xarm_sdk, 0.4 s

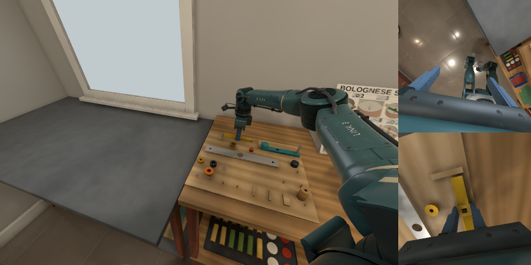R 573 -452 23, -1 0 -100, 74 -68 -1, 28. L 291 248 310, 0 0 -100, 0 -100 0, 110. Base. Head -24 36. Camera 109 -36 477, 74 -33 -59, -41 -91 0
right.set_servo_cartesian([573.4, -451.9, 22.5, -179.7, 0.6, 47.5])
right.set_gripper_position(214)
left.set_servo_cartesian([290.7, 248.3, 310.4, 180.0, 0.0, 0.0])
left.set_gripper_position(850)
base.move(0.0, 0.0, 0.0)
head.move(-24.0, 36.1)

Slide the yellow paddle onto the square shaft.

right.set_servo_cartesian([571.7, -453.3, 30.5, -179.7, 0.6, 47.5])
right.set_gripper_position(134)
base.move(-0.1, 0.0, 0.0)
head.move(-24.1, 36.1)
